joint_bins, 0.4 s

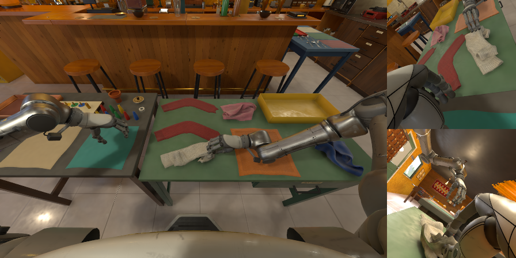R joints 72 61 -125 115 48 42 4, 453 -89 837, 0 69 -73, 0 73 69, 5, tips 17 43 132, 24 63 135, 7 65 135, -11 60 132. L joints 6 83 -9 134 93 -57 -16, 461 343 940, 0 0 -100, -50 87 0, 69, tips 12 -8 134, 25 -94 135, 7 -93 135, -11 -94 131. Torso joints 703. Base. Head 0 50. Camera 130 2 1397, 64 0 -77, 0 -100 0

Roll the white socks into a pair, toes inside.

125 124 123 115 118 143 133 0 128 128 128 128 128 128 128 128 128 128 128 128 128 128 128 128 128 128 128 170 128 128 128 128 128 128 128 128 128 128 128 128 128 128 128 128 128 128
